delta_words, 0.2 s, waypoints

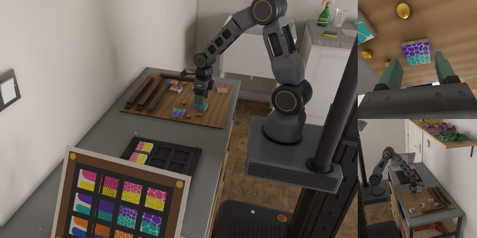R 127 679 1235, -1 100 0, 37 0 93, 62. Base. Camera 737, 2 54 84, 100 -4 0

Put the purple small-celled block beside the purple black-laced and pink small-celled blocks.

R down 19 B500500500
